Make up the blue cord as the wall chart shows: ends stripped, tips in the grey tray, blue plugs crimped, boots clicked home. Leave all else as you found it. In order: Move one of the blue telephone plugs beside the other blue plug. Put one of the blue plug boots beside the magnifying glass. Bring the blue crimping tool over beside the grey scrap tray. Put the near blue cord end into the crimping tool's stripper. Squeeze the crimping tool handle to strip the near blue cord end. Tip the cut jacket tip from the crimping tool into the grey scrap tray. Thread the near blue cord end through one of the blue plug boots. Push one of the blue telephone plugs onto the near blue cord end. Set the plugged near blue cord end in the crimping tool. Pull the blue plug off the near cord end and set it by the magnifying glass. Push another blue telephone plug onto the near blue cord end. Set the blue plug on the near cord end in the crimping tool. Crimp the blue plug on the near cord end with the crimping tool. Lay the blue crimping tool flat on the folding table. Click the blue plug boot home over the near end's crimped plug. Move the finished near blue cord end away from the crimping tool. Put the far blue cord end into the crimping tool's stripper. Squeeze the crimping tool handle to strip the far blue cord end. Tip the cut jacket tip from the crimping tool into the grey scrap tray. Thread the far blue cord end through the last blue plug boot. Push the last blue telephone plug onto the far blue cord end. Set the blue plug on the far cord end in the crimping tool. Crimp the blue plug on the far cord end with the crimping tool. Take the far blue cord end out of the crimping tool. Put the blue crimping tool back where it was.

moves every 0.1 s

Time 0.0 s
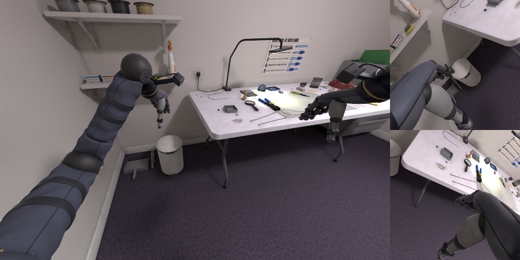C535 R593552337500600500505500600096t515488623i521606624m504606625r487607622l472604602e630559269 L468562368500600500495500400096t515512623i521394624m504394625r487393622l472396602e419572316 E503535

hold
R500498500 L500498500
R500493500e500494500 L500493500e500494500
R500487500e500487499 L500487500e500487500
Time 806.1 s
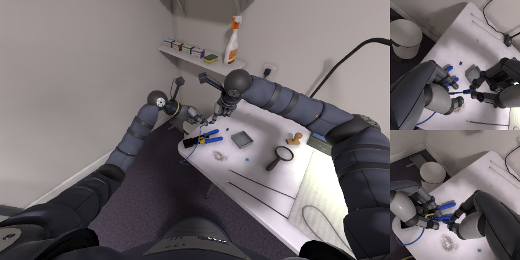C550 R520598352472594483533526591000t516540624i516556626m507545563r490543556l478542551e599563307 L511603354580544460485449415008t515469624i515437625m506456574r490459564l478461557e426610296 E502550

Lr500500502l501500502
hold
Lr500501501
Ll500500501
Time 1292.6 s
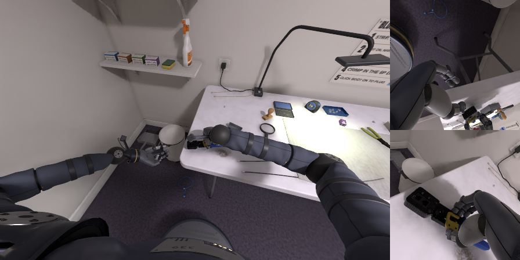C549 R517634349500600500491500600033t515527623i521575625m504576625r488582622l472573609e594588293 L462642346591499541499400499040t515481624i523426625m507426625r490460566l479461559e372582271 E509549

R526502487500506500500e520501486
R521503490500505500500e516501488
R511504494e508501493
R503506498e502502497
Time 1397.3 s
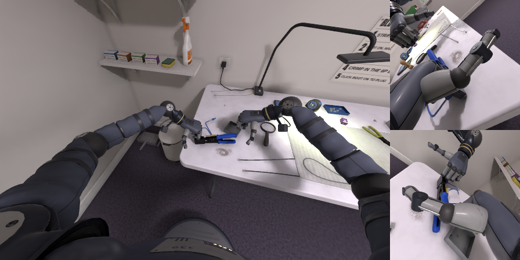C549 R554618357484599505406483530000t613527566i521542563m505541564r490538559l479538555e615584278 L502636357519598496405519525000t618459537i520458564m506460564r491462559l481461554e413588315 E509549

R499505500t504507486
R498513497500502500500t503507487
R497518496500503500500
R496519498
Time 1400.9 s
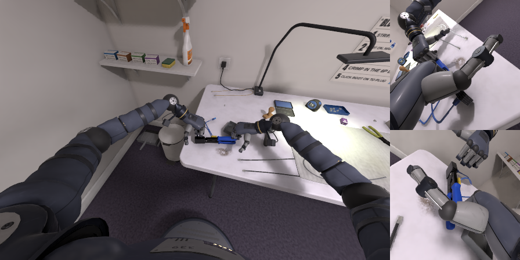C549 R552636356482598507407481532000t618537544i521541564m503540565r490538559l479538555e613592275 L504629357516599495406517531000t618462543i520458564m506459564r491462560l481461554e417585318 E509549

Ri499500497m501494497
Ri498501498m504496496
R502511498i499501499m504500497 L502502502
Ri500501501m504505499
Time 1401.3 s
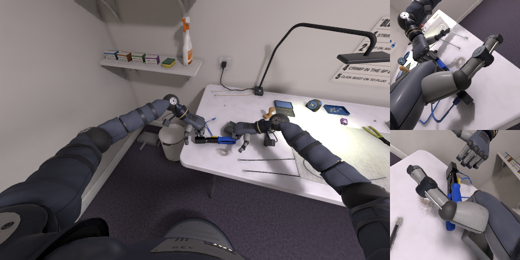C549 R551636355483598506407481532000t618537544i519542562m507537561r490538559l479538555e613592275 L505629357517598495406517531000t618462543i520458564m506459564r491462560l481461554e417585318 E509549

Ri501501502m501505502
Ri502500503m499503503 L501501501
Ri502499503m498501502
Rm498500502
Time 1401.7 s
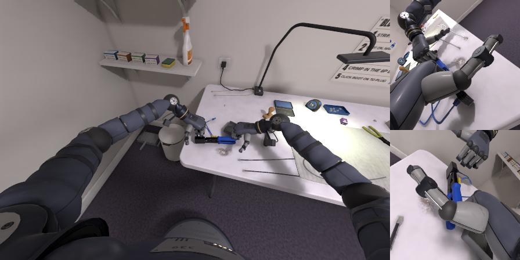C549 R552636356482598506407481532000t618537544i522542565m506541563r490538559l479538555e613592275 L505629357516599495406517531000t618462543i520458564m506459564r491462560l481461554e417585318 E509549

Ri501499501m497499503 L501500501
Ri500499500 L511496502
Ri498500498m498499503 L525491502
R500511499i497501496m500499503 L535492502
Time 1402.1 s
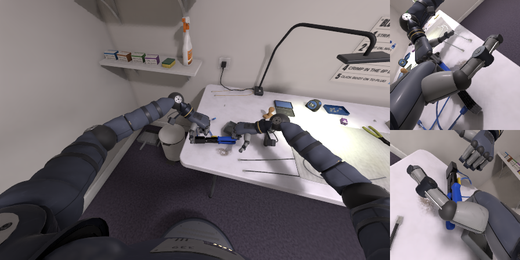C549 R552636356483598507407481532000t618537544i521541564m503539564r490538559l479538555e613592275 L512627357517598495406517531000t618462543i520458564m506459564r491462560l481461554e421585320 E509549

Ri497502496m503500503 L539495501e529495510
Ri498502497m504501501 L539499501e531495509
Ri500501498m503502499 L538503501e532498507
Ri503499501m502503497 L532508501
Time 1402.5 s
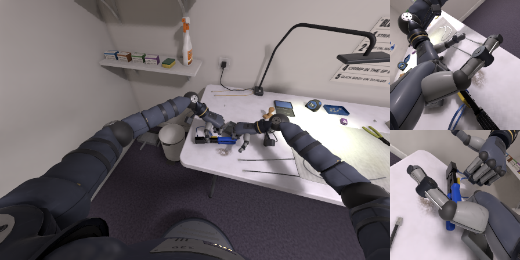C549 R551636356482598506407481532000t618537544i519544561m507541565r490538559l479538555e613592275 L529627357516599494406517531000t618462543i520458564m506459564r491462560l481461554e435583323 E509549

Ri502498503m500501498 L524510502
Ri502498505m498500498 L514512502
Ri502498505m497497499 L507513501
Ri502499505m496496500 L503511501
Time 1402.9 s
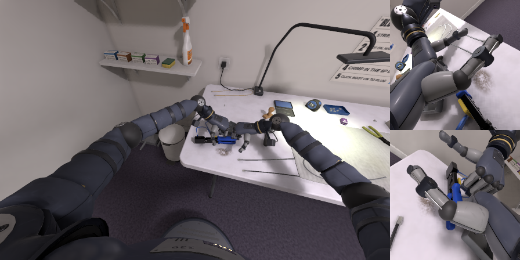C549 R551636356482598506407481532000t618537544i522540565m505541563r490538559l479538555e613592275 L534631357516599495406517531000t618462543i520458564m506459564r491462560l481461554e442585323 E509549

Ri501501503m496496501 L502510501
Ri499503500m498497501 L501509501
Ri497504498m501499501 L500508501
Ri497503497m504502501 L500507501
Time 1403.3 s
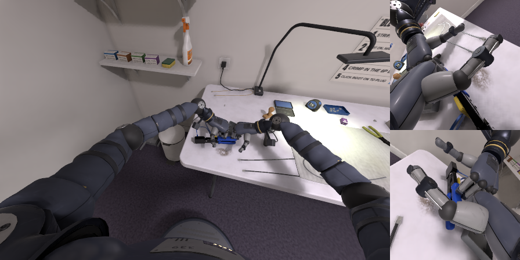C549 R551636356482598507407481532000t618537544i520543565m503538564r490538559l479538555e612592275 L534635357516599495406517531000t618462543i520458564m506459564r491462560l481461554e443586323 E509549

Ri497502495m504505501 L500506501
Ri498500495m502503500 L500505501
Ri500498496m500500499 L500505501
Ri502495499 Li501499499
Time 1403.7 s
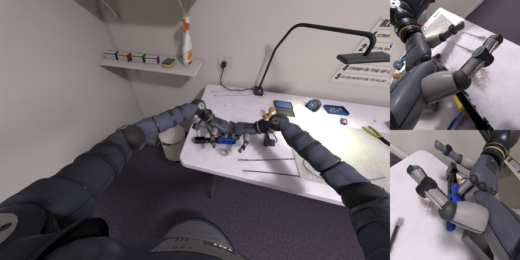C549 R551636356482598506407481532000t618537544i519543561m506541564r490538559l479538555e613593275 L535635357517598495406518531000t618462543i520458564m506459564r491462560l481461554e444587322 E509549

Ri502495501m499499500 L501505501
R504510500i503497503
Ri503499505m499499500
Ri502502505 Li500501501
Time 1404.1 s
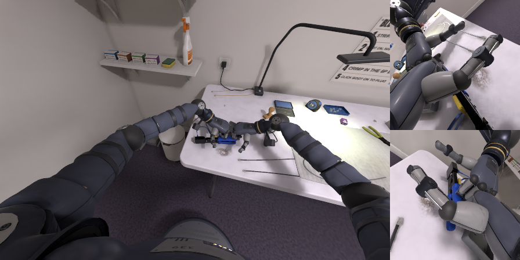C549 R551636355483598506407482532000t618537544i522539564m505540564r490538559l479538555e613592275 L535635357517598495406518530000t618462543i521457563m506459564r491462560l481461554e444587322 E509549

Ri500505504 Li499502502
Ri498507502 Li499502503
Ri498506501m501499500 Li498501503
Ri498504498 L499505501i499500502
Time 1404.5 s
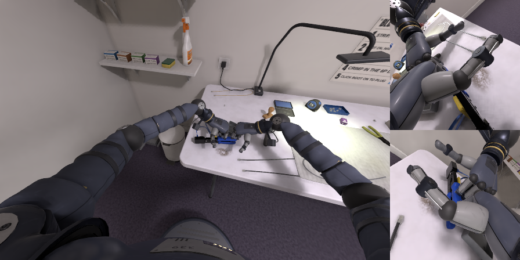C549 R552636356482598506407481532000t618537544i520546566m505539564r490538559l479538555e613592275 L535635357517598495406518530000t618462543i519459564m506460564r491462560l481461554e443587322 E509549

Ri498500497m502500501 Li500498501
R499510500i498496496m501501501 Li502497500
Ri500494498m500501500 Li502497499
R502512500i502493497 L499506501i502498499
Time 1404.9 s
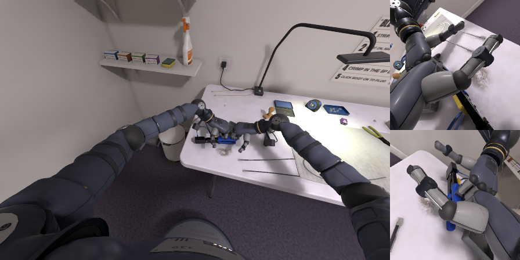C549 R551636356482598506407481532000t618537544i519542563m506540564r490538559l479538555e613593275 L535636357517598495406518531000t618462543i521456564m506459564r491462560l481461554e444587322 E509549

R503513500i502494498m499501499 L499508501i502500499
R504515499i503496498m498500500 L500510501i501503499
R505516499i503500499 L500512501i499505499
R505517500i502504500m499499502 L499514501i497505499
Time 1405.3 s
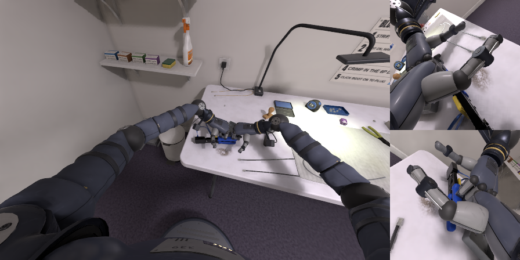C549 R551636356482598507407481532000t618537544i522538562m504541563r490538559l479538555e613593276 L535636358518598495407518531000t618462543i522459563m506460563r491462560l481461554e445588323 E509549

R505518500i500506503m500499502 L498516502i496505499
R505518500i498507502m501498502 Li496503500
Ri498506503m502498501 Li498500500
R501518500i498504503m503497500 L496516501i500496501
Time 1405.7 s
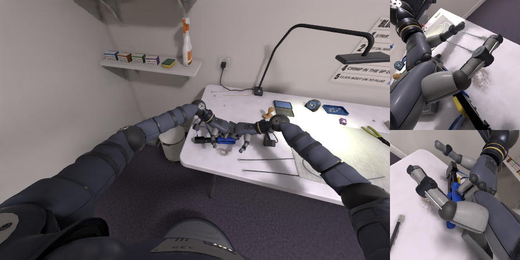C549 R552636356482598507407481532000t618537544i520546563m506539565r490538559l479538555e612593276 L535636358518598495407519530000t618462543i518461563m506460564r491462560l481461554e444588323 E509549

Ri498500504m503499498 Li503494502
Ri499497503m501500497 Li504494502
Ri501495501m499502499 L498516502i503495503
R500518501i502494499m497503500 Li503498503
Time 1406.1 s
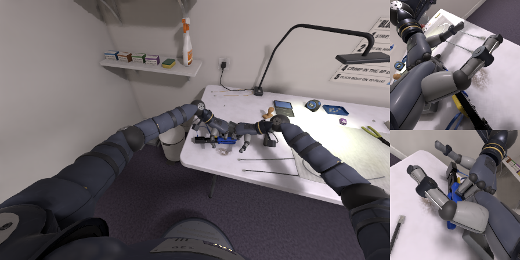C549 R552636356481598507407480532000t618537544i519542565m507539562r490538559l479538555e613593276 L535636358519598495407519531000t618462543i522454564m506459564r491462560l481461554e444588323 E509549

Ri502494498m496504501 Li502502503
R501520501i503496496m497503503 L499517502i500505500
R503521501i503500495m498502505 L499519502i498506498
R504523501i502503496m501499506 L497520502i496506498
